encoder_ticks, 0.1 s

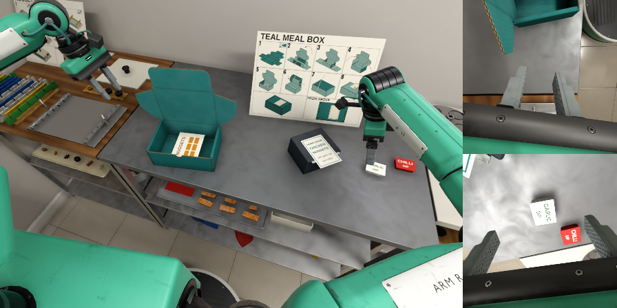R joints 98 66 -98 87 -102 100 -55, 590 -559 970, -9 -31 -95, 96 -27 0, 108. L joints 103 49 -85 97 -70 92 -60, 590 224 1097, -1 -26 -97, -94 34 -8, 34. Torso joints 592. Base. Camera 103 -235 1521, 58 13 -80, 17 -99 -3
3160,2796,933,3034,888,3187,1426,108,3215,2608,1078,3156,1252,3091,1368,34,592,0,0,2048

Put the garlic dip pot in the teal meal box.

3139,2803,928,3021,879,3159,1414,68,3215,2607,1078,3156,1252,3092,1368,34,592,0,0,2048
